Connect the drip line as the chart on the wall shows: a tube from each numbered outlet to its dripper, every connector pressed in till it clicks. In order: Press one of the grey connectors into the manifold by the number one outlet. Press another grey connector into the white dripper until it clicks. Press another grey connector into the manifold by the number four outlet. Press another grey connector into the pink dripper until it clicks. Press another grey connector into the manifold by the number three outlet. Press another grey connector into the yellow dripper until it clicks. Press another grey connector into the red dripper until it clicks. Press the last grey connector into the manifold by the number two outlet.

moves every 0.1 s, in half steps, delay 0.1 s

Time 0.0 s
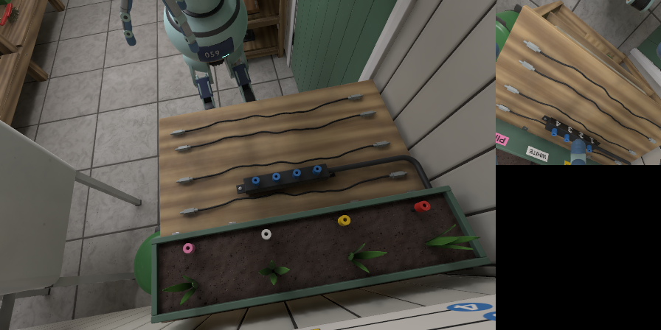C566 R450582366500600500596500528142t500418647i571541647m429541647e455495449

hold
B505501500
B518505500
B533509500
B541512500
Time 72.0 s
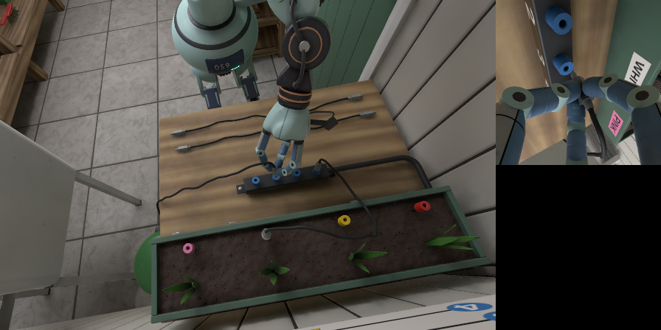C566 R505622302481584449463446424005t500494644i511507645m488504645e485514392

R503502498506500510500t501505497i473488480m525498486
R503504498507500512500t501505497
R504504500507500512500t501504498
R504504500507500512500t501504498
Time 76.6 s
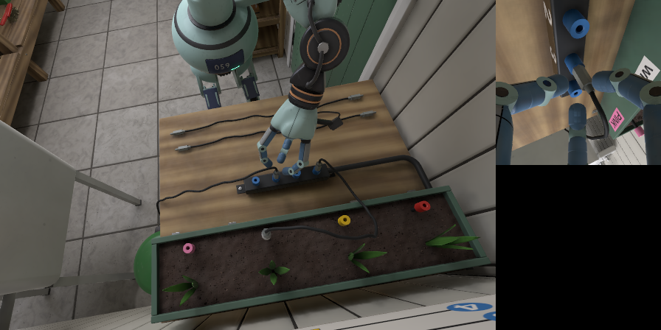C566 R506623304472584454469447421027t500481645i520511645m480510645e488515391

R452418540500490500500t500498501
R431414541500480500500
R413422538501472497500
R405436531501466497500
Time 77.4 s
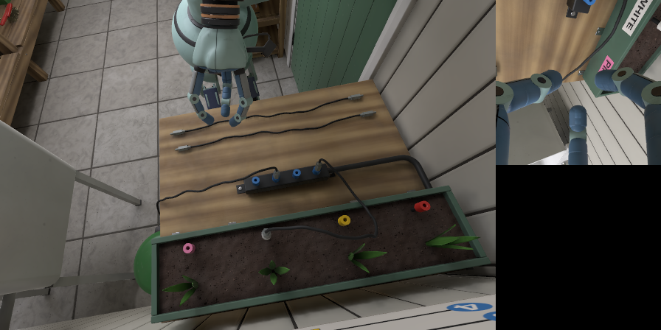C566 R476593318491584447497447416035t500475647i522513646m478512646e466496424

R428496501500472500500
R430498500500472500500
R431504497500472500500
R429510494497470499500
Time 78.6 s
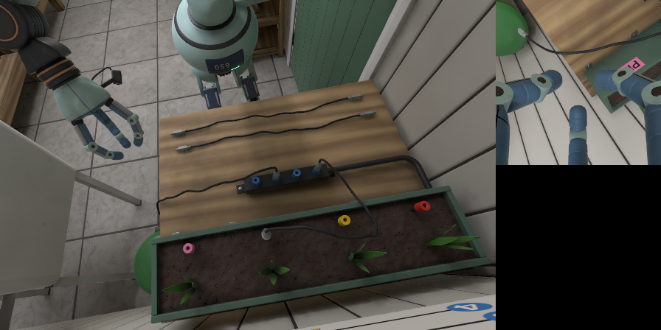C566 R422608310537583457559444442035t500475647i522513646m478512646e443510394

R432596459499458498500
R443600459499464498500
R452604459497468499500
R469592467497480499500
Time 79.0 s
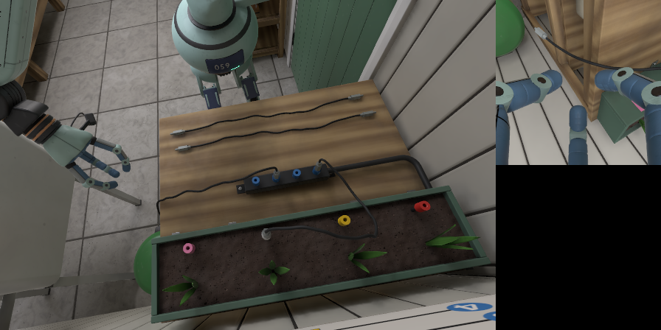C566 R407629301550582471573442464035t500475647i522513646m478512646e424534376

R483582475498492501500
R497560483
R503542489
R503522493
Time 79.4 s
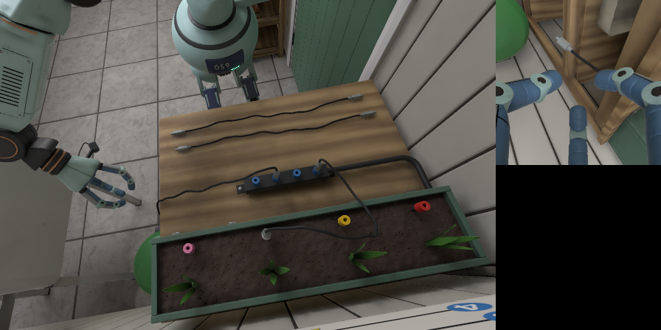C566 R402647296553581476576442472035t500475647i522513646m478512646e417552369

hold
R500500500
hold
hold
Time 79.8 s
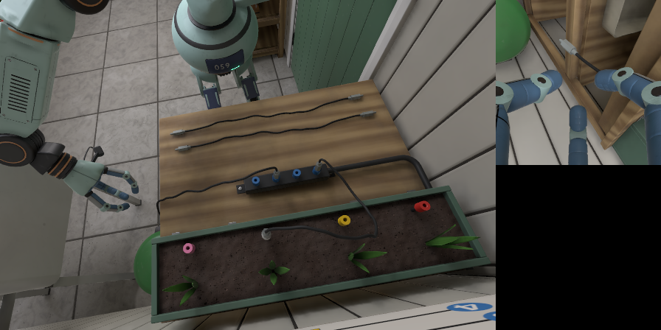C566 R403650295553581475576442472035t500475647i522513646m478512646e417554368

R507506500498506501500
R517514501497514502500
R523520503498522504500
R523524503497528507500
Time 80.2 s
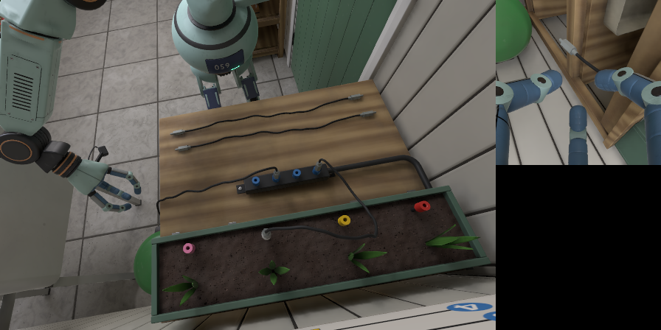C566 R404651295551581473576442470035t500475647i522513646m478512646e418552369

R522528501497532507500
R522530498497534507500
R520530498496534509500
R520532495496536509500
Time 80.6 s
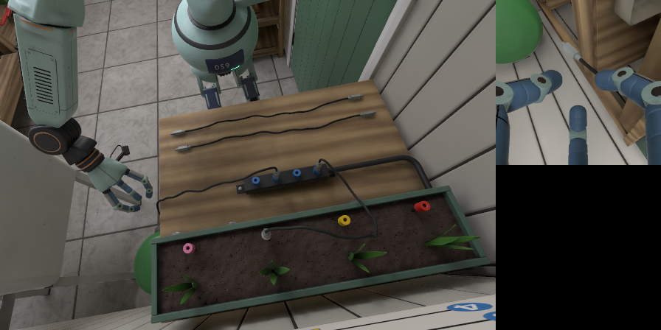C566 R409657295539582459569444453035t500475647i522513646m478512646e423545369

R519536493495536508500
R519542489497532507500
R517548485499520505500
R515552482499508503500
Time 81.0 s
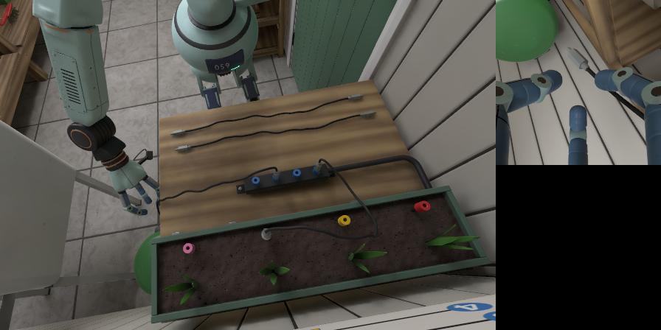C566 R413665293522583449558446438035t500475647i522513646m478512646e430544367

R512542481
R507530484
R504522491
R502516492
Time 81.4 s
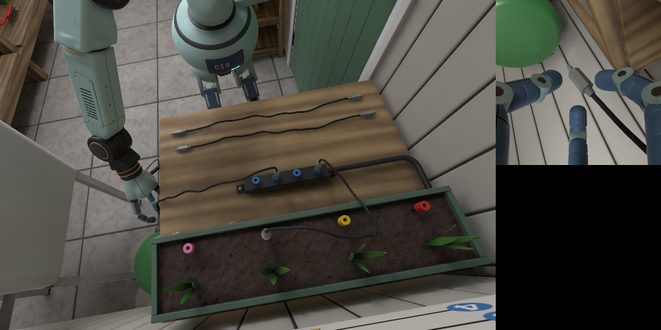C566 R415675289520583448556447437035t500475647i522513646m478512646e431551363

R502510496
hold
hold
R500500500t500505500i497498501m503498501
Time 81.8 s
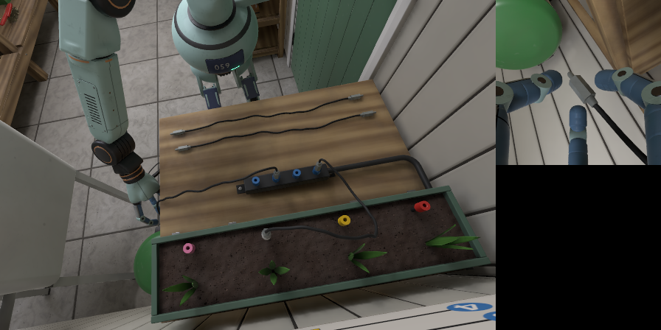C566 R416677288520583448556447437035t500475647i522513646m478512646e431554362

R502500499502500499500
Rt500505500i496498500m504498500
Rt500505500i495497500m505497500
Rt500505500i495497500m506497500
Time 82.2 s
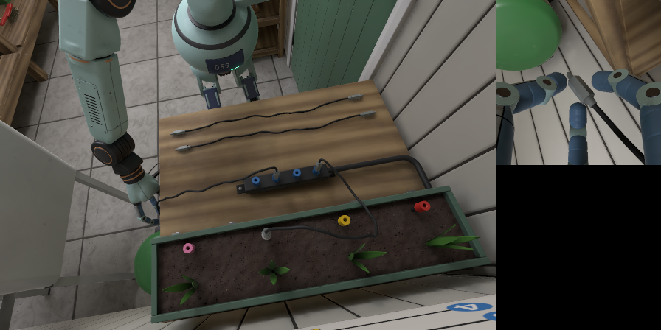C566 R416677288520583448556447436028t500479647i520511647m480511647e431554362

Rt500505500i495497500
Rt500505500i495497500m506497500
Rt500505500i495497500m506497500
Rt500505500i495497500
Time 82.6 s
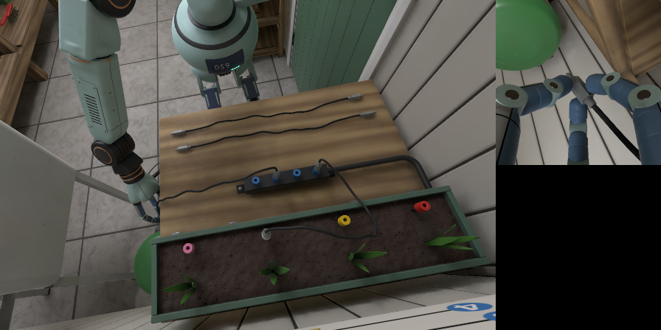C566 R416677288520583448556447436014t500486647i514508647m487508647e431554362

Rt500503498i495498497m505497497
Rt500509495i486493491m514492491
Rt500514491i479489485m521488485
Rt500515491i478489485m522489485
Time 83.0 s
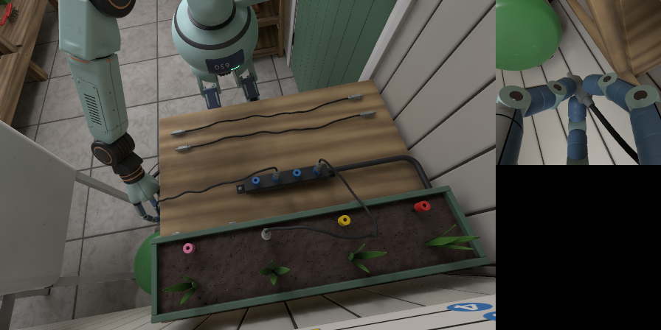C566 R416677288520583448556447436008t500490646i512506646m488505647e431554362

Rt500517490i475487483m526488482
R500498500t500519488i472486479m529487478
R495484499t500519487i471485478m530486477
R489464497t500518488
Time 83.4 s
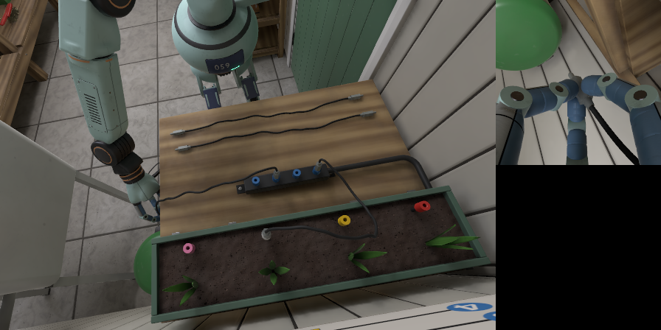C566 R416676288520583448556447436006t500492644i512505646m489504646e431553362

R485442498
R485422498m530487477
R490400494502494499500
R496386493503490498500
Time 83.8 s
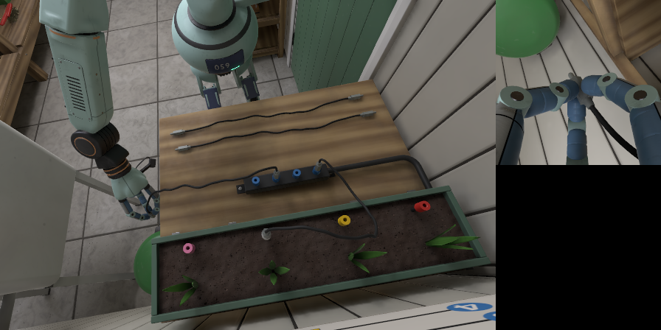C566 R413662287520583448556447437006t500492644i512505646m489504646e431545366

R503378489504488495500
R511378487504486495500
R519382484504484495500
R528384481504484495500
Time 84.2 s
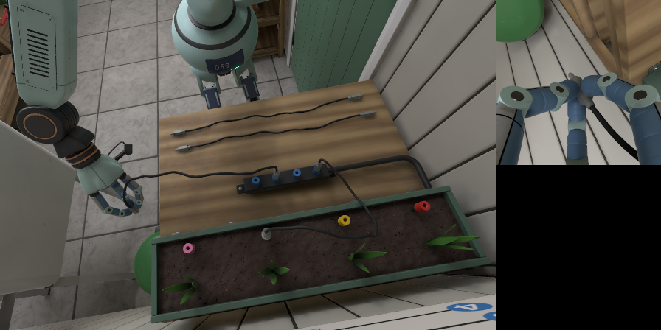C566 R414636285527584452561447441006t500492644i512505646m489505646e434532373

R540386476504484495500
R549392473504484495500i470486477m530488476
R559400467504484495500
R570408461504484495500
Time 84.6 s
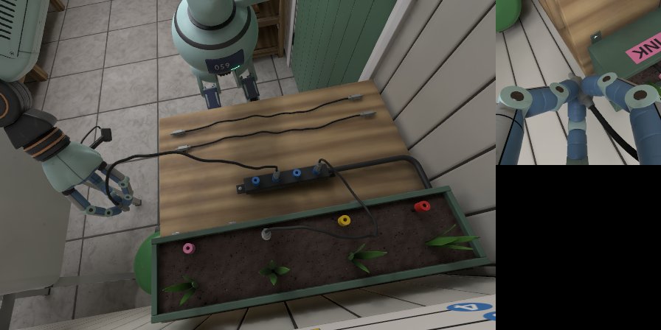C566 R424611280534584459566447446006t500492644i512505646m489505646e438526377

R578422456504484495500
R590436451503486493500
R596462445501488495500
R601486442502488496500m531489477
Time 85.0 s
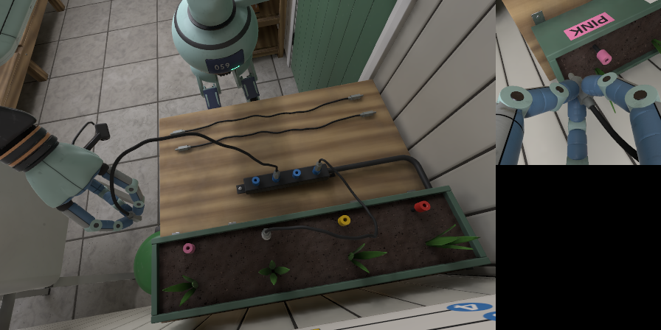C566 R442595270541584465569446452006t500492644i512505646m489505645e444528374

R582516451
R561536461
R534540475
R514532489
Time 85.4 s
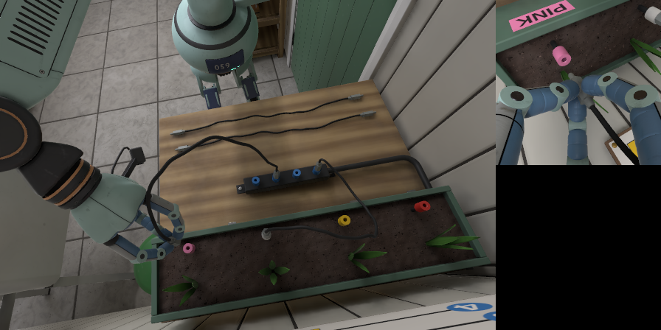C566 R458600261543584468571446454006t500492644i512505646m490505646e449537366

R504520495
R502506499499500498500
R500500500
hold
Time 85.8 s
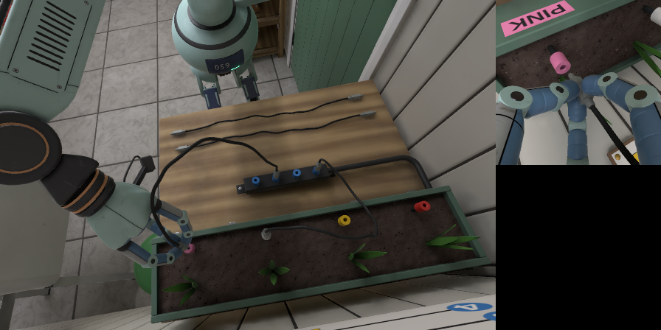C566 R460603260544584468570445454006t500492644i512505646m490505646e450540364

Rt500517489i469486476
hold
hold
R497502499
R497506499502500499500
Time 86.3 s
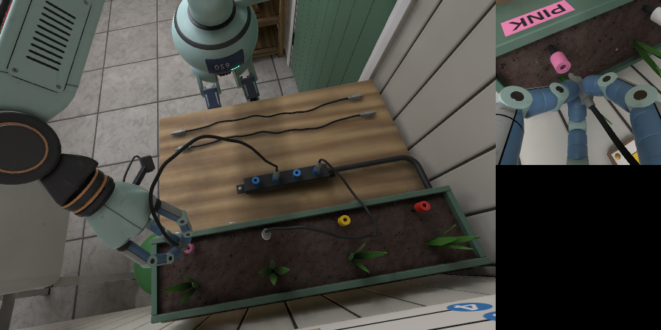C566 R459603260544584468570445454006t500492644i512505646m490505646e450540364

R497508499
R496508498503500501500
R497508499503500501500
R500508500502500499500
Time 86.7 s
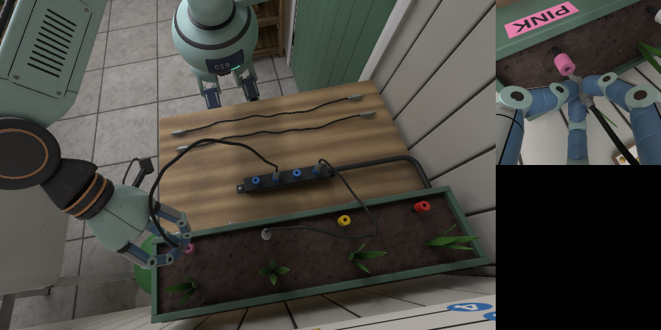C566 R459605260544584469570446454006t500492644i512505646m490505646e449541363

R500508500t500516490i468486475m532489476
R500510500
R500512500
R500512500i469487476
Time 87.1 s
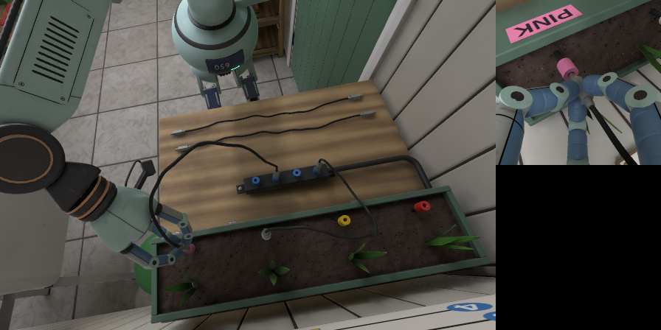C566 R459607260545584469570446453005t500493644i512505646m490505646e449542363

R500514500
R500514500
R500516500
R500520500
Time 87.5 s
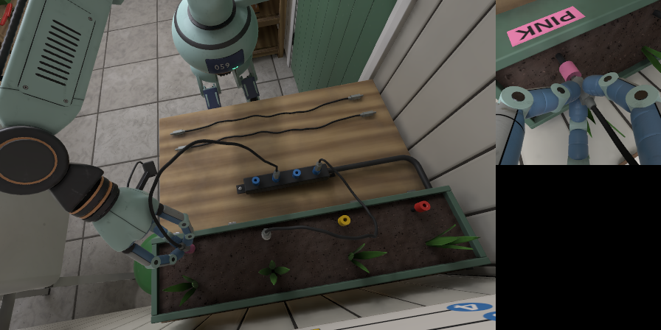C566 R459608260545584469570446454005t500494643i512506646m490506646e449542363

R501522497t500513492i468486476m531489477
R501522497
R500522500
R499500498
